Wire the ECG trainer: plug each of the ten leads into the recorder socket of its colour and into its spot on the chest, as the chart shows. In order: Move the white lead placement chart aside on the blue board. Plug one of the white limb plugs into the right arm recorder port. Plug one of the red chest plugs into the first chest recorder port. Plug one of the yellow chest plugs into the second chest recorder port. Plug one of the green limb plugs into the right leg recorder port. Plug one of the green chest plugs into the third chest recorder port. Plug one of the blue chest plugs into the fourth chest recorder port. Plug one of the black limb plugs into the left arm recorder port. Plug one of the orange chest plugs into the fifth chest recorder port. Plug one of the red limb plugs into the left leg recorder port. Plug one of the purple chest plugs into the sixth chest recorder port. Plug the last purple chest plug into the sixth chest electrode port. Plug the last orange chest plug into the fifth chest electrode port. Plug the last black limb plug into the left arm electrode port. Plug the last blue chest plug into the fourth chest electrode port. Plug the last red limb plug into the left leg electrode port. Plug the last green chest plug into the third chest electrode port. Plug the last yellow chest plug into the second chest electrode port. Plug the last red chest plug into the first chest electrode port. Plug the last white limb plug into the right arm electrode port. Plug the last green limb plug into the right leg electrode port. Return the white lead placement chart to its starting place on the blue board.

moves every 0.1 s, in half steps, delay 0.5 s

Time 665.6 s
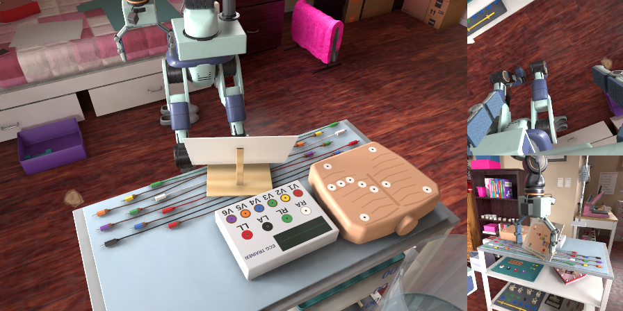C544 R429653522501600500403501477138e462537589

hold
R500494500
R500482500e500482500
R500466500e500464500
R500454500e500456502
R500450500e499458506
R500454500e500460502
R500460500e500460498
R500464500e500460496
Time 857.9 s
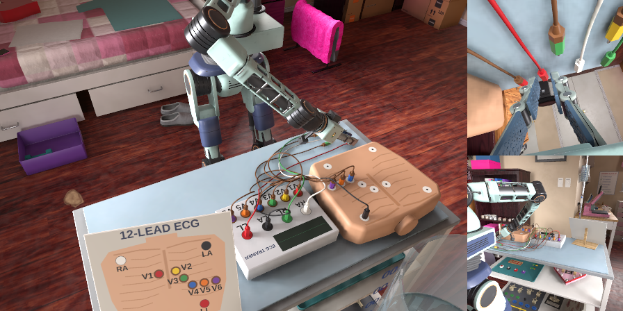C544 R598708487571561534457500591021e482606473

hold
R501504498
hold
hold
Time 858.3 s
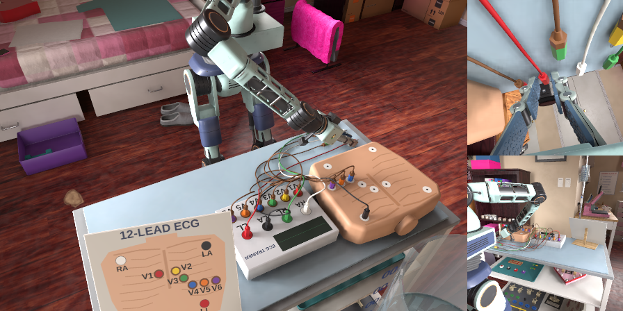C544 R598709487572561533458499591021e482608473

hold
hold
R497476497494498505500
R494446494489494509500
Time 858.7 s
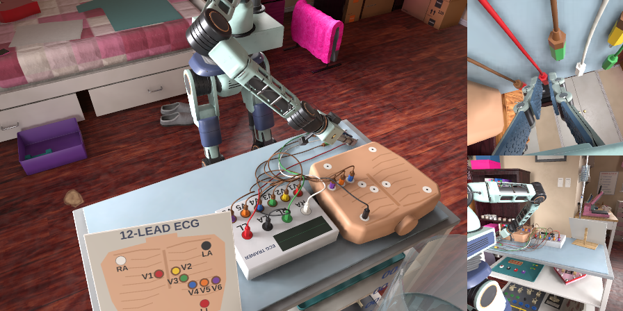C544 R598710487571562534458499591013e483608473

R490418493484490516500
R487408489481486521500e548348526
R484416484478484524500
R483430482479484527500
R484444478479484527500
R484454476479482527500
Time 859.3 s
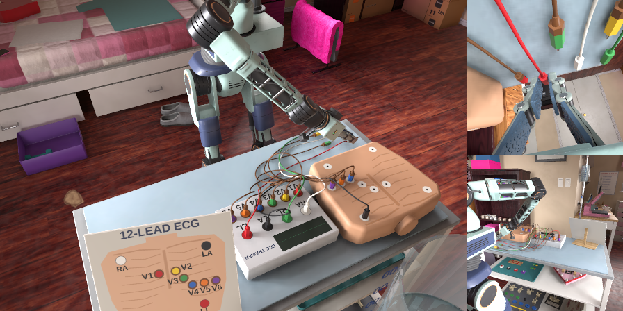C544 R597704486569565532456502590013e485599473

R483462474479482527500
R481468473481482527500
R481468473481484527500
R484468472479484527500
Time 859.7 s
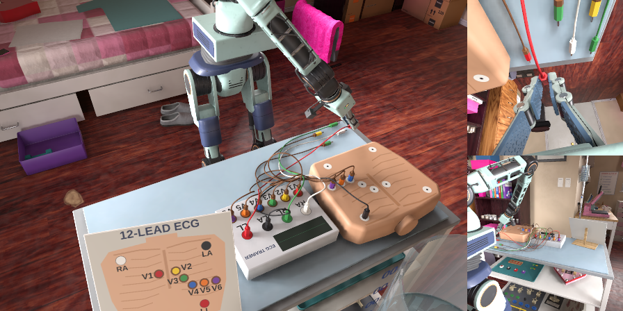C544 R593687483553581527446507584013e497567481

R483472474476482528500
R482472471476482528500e546476542
R482474471477484526500
R481476469477484526500
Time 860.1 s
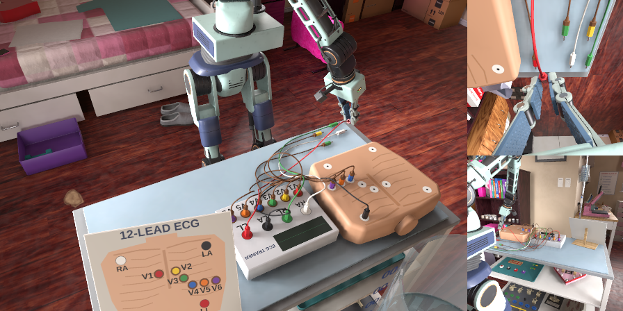C544 R590678478533593519434508575013e511551492

R480480471475484526500
R480482471474484523500
R479486468472484523500
R479490468472484521500
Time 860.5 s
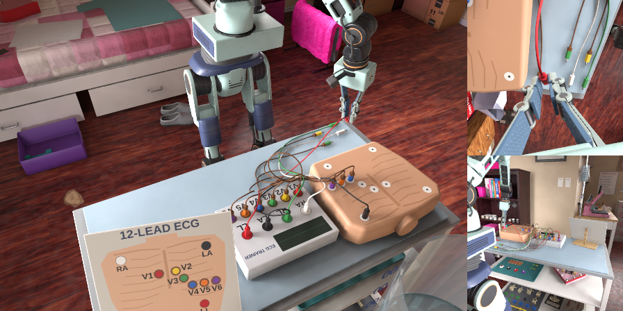C544 R586671472512599506424505564013e521544502

R479498468471484518500
R475504465469484518500
R476512463467484517500
R477522461468484515500
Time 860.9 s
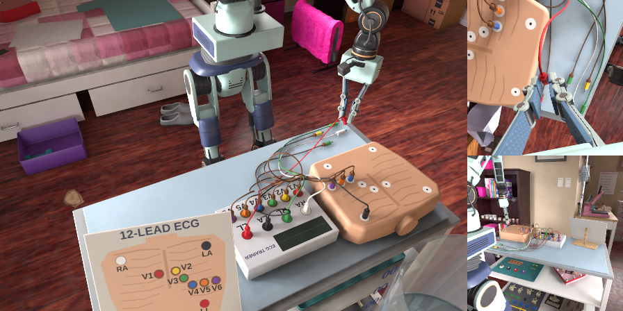C544 R582667465494599488416501554013e529541510

R475542459471486512500e550526507
R474560456474488511500e556542495
R480566464483492507500
R488558477
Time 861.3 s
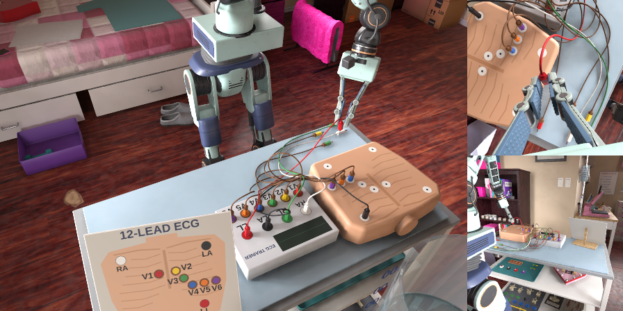C544 R576666457483592466410499544013e536539516

R495532488
R497512497
hold
hold
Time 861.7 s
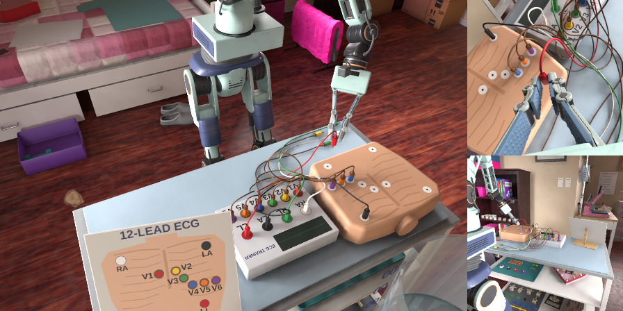C544 R571674448479581445406499534013e547545518

R502508501503500499500
R501516503
R500518500
R500516500
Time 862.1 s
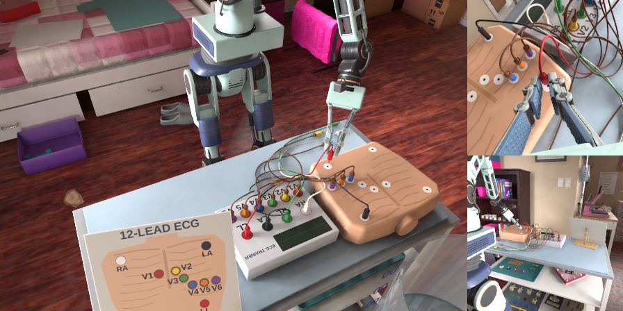C544 R570682445479579442405498533013e552551516

R500512500
R500510500
R500510500
R500510500
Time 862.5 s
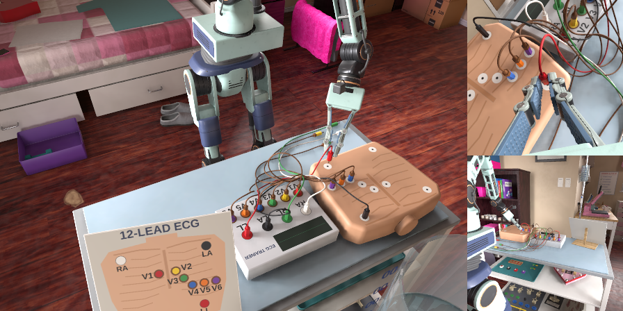C544 R570683445479580443405499533013e552551515

hold
hold
hold
R500512500
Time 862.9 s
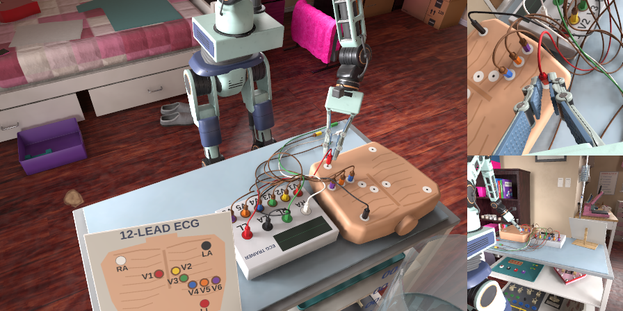C544 R570686445479580443405499533013e553553514

R499520502
R501524503
R501528503
R501530503
R501528504
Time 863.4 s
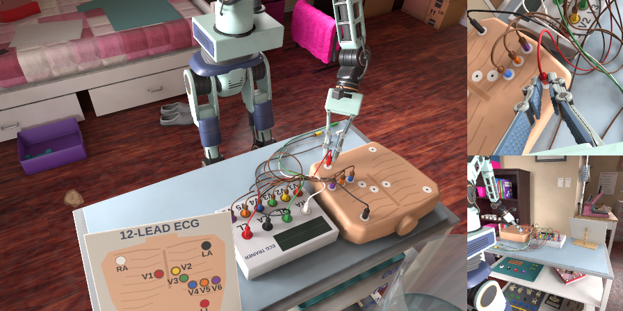C544 R570687445479579443405499533013e554554514

hold
R501526504
R499518502509498499500
R499508502
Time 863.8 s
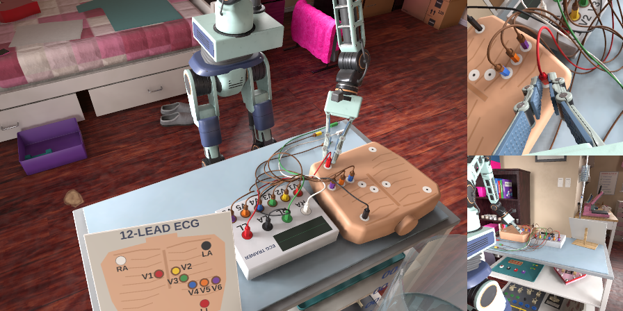C544 R570690445479578442406499533013e556557514

R499502502
R499496502
hold
hold
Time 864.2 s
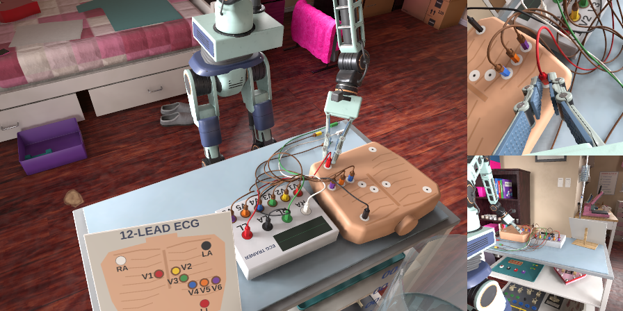C544 R570690445479578441406499533013e557557515

R499496502500500500510
R499496502500500500508
hold
hold
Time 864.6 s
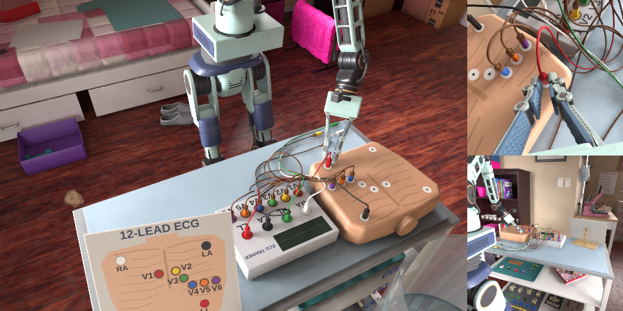C544 R570690445480580443405499532013e555556514

hold
hold
R502474507
R505446516
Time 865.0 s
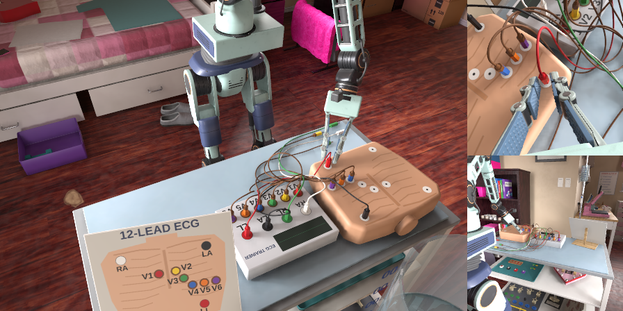C544 R570689445480580443405499532021e555555514

R508422528503504497500
R506418533511506493500
R502436532517510486500
R497462529523512480500
R495486523526514477500
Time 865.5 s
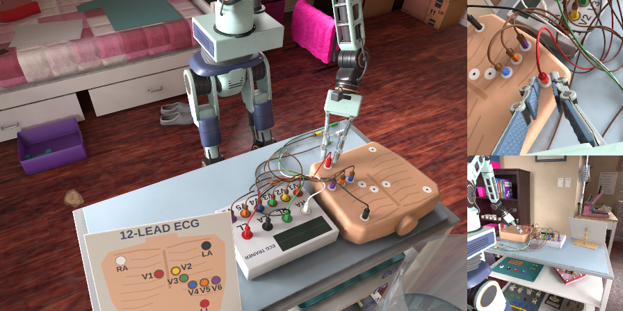C544 R570687446480580443405499532021e554554515

R494496519526514477500
R494500519526514477500
R494502519527514475500
R494504519527514475500
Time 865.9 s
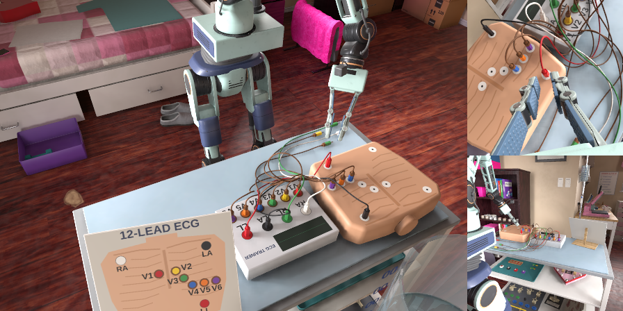C544 R571671452483585450407502536021e543541520

R492506518526514477500e431506459
R492508518526514477500
R492510518526514477500
R491512520526514477500
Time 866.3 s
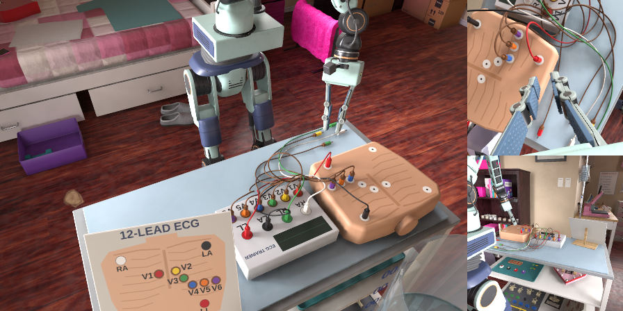C544 R570669457494594468412510547021e530536516

R491514520526514477500
R490518520526514477500
R490520520527512475500
R490520520527512475500
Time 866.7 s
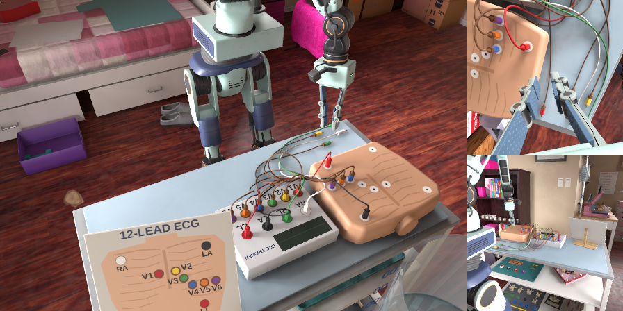C544 R569670461509599486420515558021e515537509

R490522520526514477500
R490526520526514477500
R490528520526514477500
R488528519524514476500
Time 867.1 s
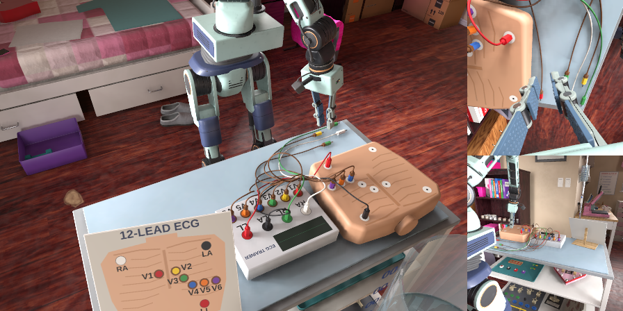C544 R567673466525597504430516569021e501542500

R487528521524514476500e413584477
R489532522524514476500
R490540520524514476500
R497560522524512478500
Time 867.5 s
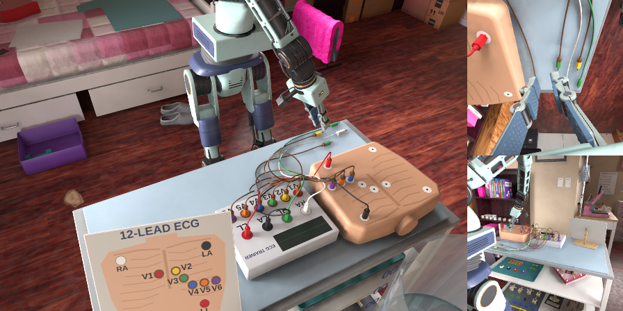C544 R565677470542589518440513579021e484552492

R504576522521510481500
R509572518512506489500
R509556511506504495500
R507530504500502500500
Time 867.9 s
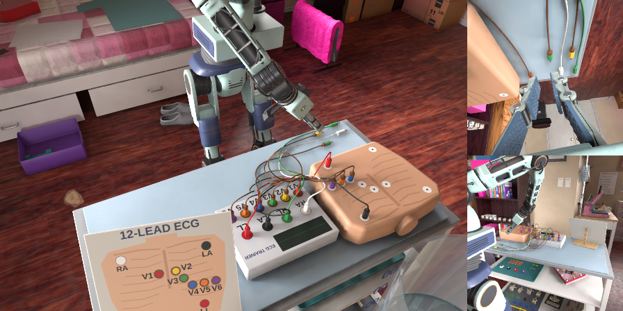C544 R562684474560575528450507587021e466570487

R502512501
hold
hold
R518504508
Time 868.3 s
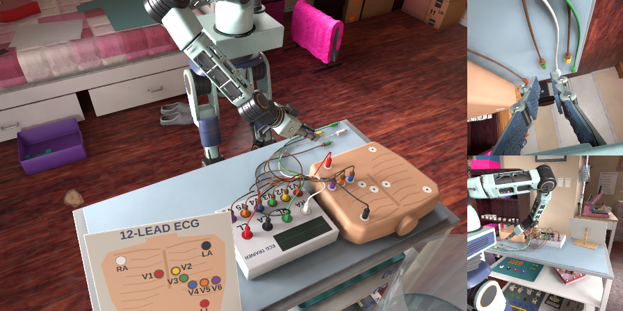C544 R563698479571561534457500590021e457593483

R537512516
R552520521
R552526521499502502500
R538532514
